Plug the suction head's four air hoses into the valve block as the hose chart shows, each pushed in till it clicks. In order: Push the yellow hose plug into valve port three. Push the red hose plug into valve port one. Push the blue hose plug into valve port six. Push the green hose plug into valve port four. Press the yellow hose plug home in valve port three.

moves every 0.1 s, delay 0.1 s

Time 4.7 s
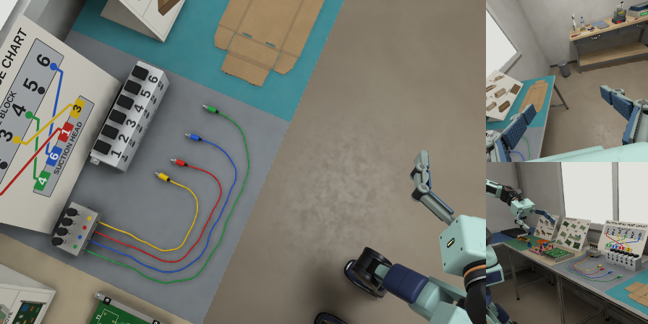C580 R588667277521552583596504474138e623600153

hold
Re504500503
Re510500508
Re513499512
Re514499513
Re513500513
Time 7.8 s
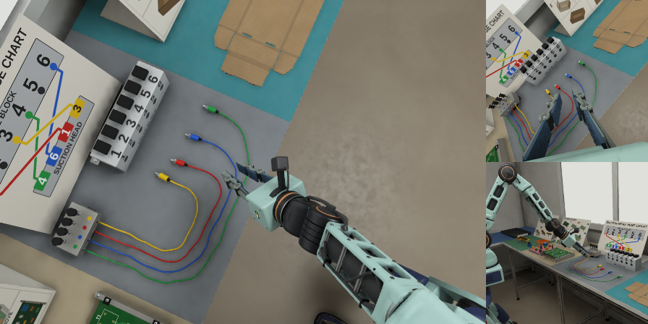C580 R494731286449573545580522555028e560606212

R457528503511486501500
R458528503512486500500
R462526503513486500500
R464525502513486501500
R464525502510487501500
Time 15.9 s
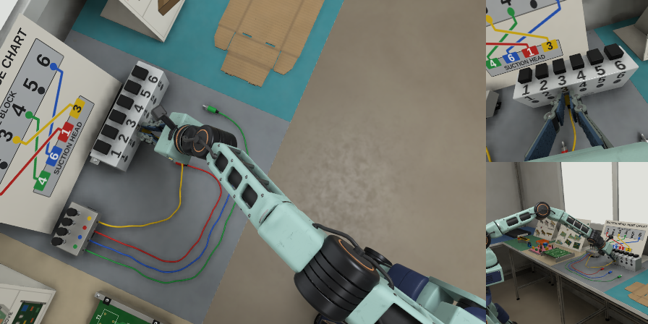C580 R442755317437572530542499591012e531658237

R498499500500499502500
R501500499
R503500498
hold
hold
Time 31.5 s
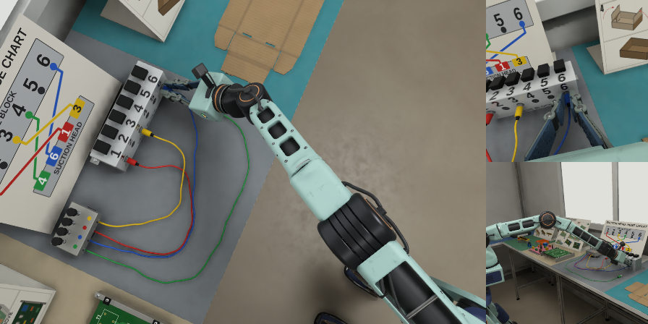C580 R456756343427559534542500591016e542669253

hold
R500501500
hold
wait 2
R510493496
R523488492
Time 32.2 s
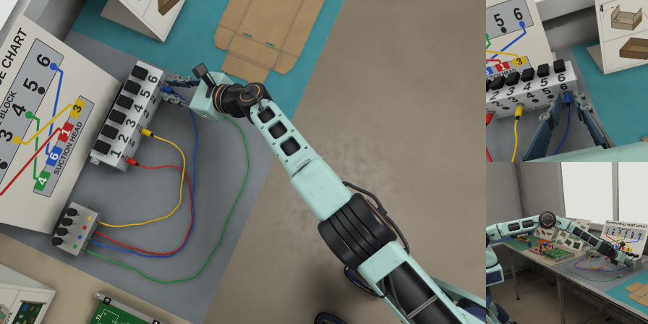C580 R456756344427559534542500591027e543669253

R535490488500501501500
R542500485
R543508485500501500500
R540513487e513484503
R532513489
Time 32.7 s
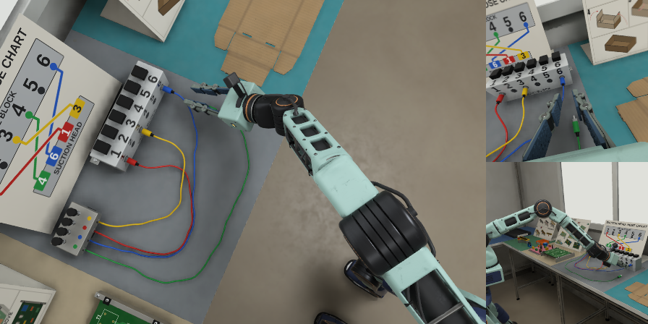C580 R475754337427558536544500590027e548652252

R523510492
R511505496
hold
hold
R499509500
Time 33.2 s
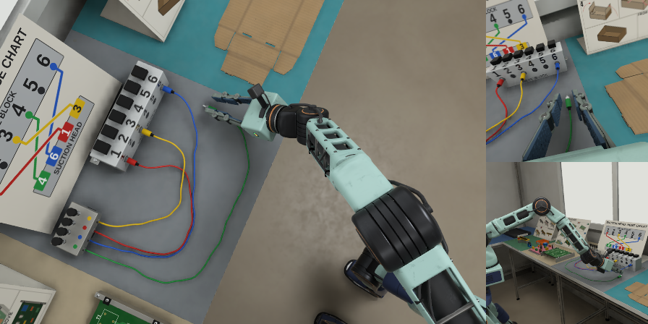C580 R485758333427558536544500590027e551650254

R497517499
R496518499
R496513499
R498505500
hold
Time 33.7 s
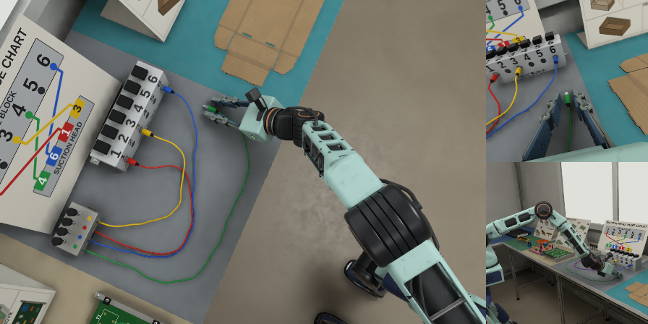C580 R483765333427558535544500590027e550655255

R500500500
R500500500500500500473
hold
hold
hold
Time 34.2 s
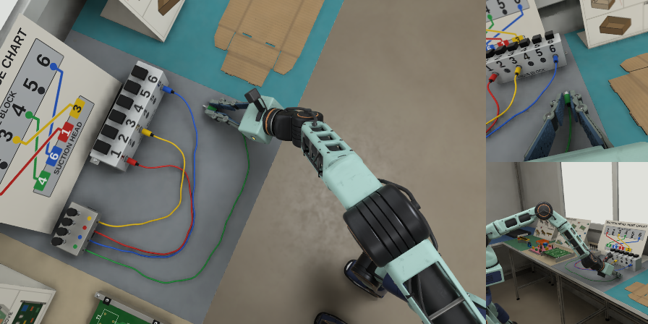C580 R483765333427558535544500590013e549656255

hold
hold
hold
hold
R499488500
R496475498
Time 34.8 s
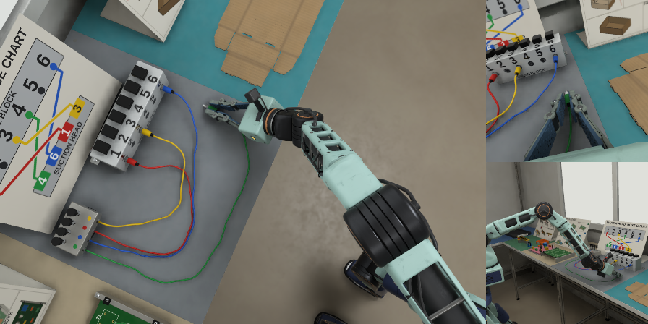C580 R483765333427558535544500590012e549655255

R485467494
R473469490
R462483486
R454497484500499500500
R453508485
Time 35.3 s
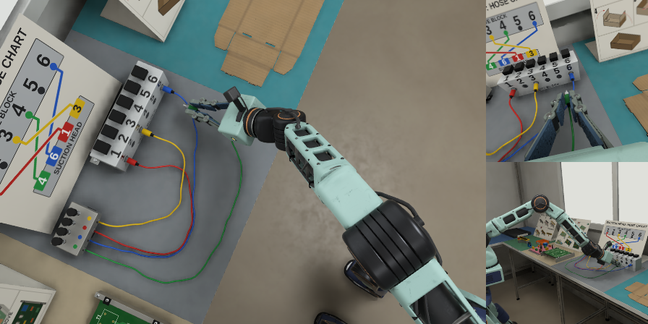C580 R470752328427559535543500590012e547646249

R459511489
R468508492
R477504495
R488501498
hold
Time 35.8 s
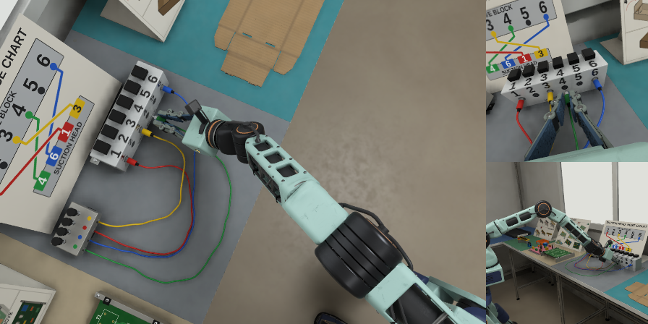C580 R452755324427559535543500590012e539654245

hold
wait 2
R498501502
R496501502500499500500
R496501502
R495500502
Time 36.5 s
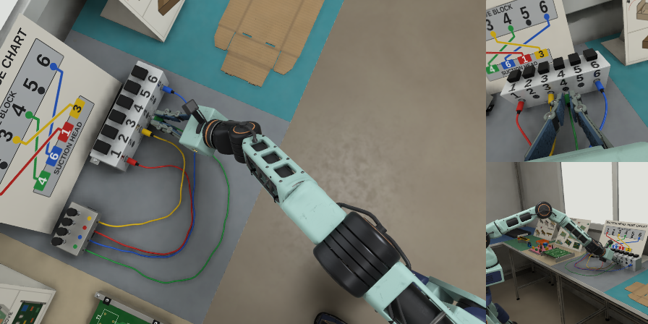C580 R451756324427559534542500591012e539656246

R493499502
R491499503
R488498502
R486498502
R486498501
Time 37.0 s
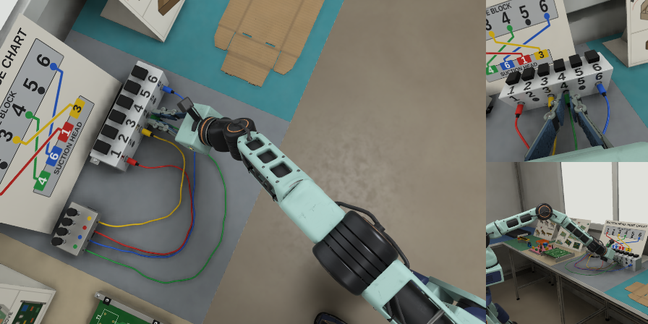C580 R449756325427560534542500591012e538658246

R488498500
R493498500
R498499500
R501500499
R503500499
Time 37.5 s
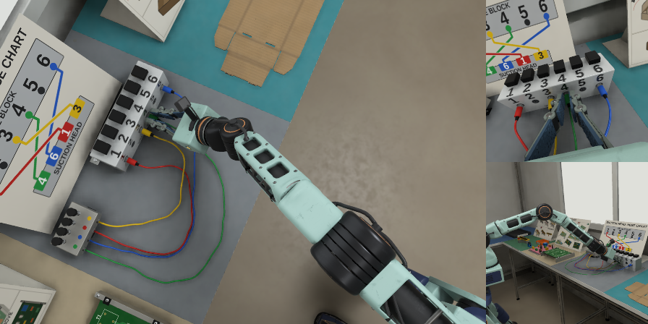C580 R447756325427559535543499590012e538658246

R503500499
hold
hold
R502500499500500500515
R501500500
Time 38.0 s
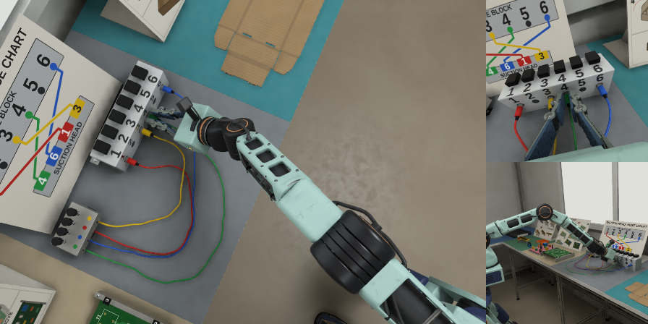C580 R448756325426558534542500591012e538658246

hold
hold
hold
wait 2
R505489497e505487501
R511477495500500500540
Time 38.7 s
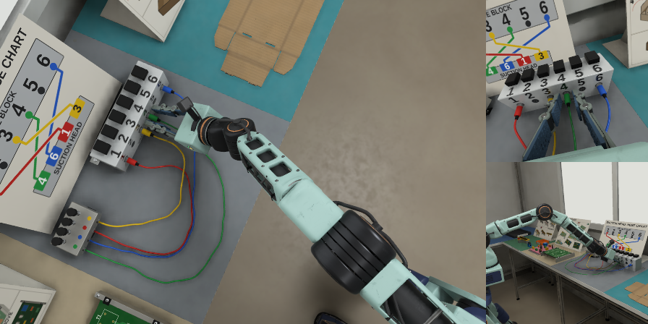C580 R448756325426558535542500591027e538659246

R517468493500500500540
R521466490499500499540
R523464489499500499540
R523465490500500500540
R519471491500499500540
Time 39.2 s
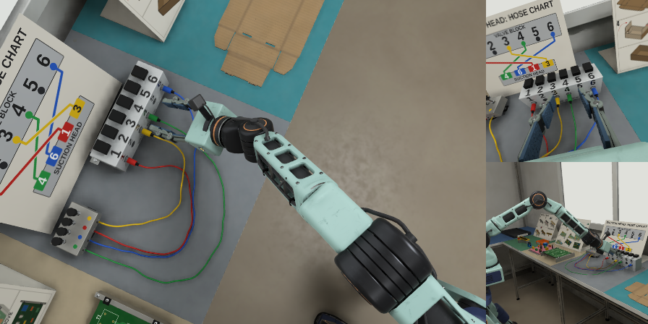C580 R457739321427558535543500590063e544639242

R514479493499499500540
R508489497499500499540
R503497500500500499533
hold
hold
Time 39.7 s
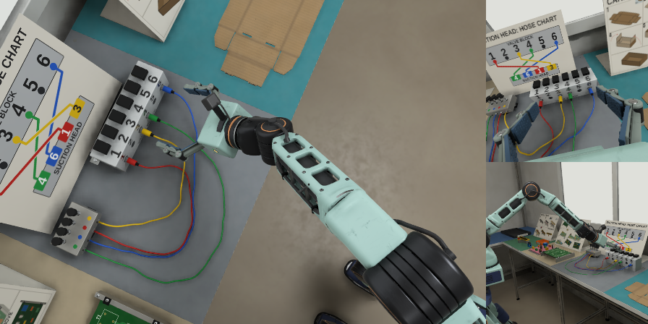C580 R464729318427559534542500591133e549630238

R493506498500500500460
R485513495499500500460
R480517494499500499460
R480517494500500499460
R481517494500500499460
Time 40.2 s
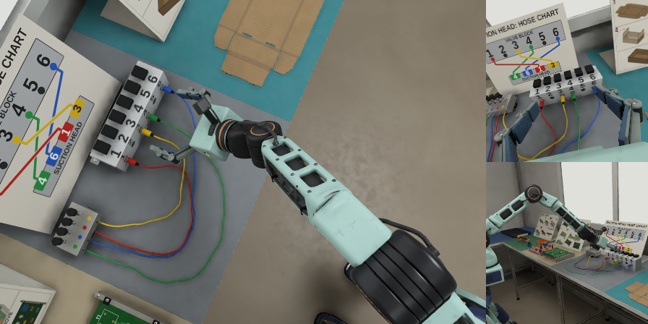C580 R458734317427560534542500591119e545634238

R481518495500501499460
R482519497500501499460
R484520499500500499460
R488520502500500500465
R491518503500500500500
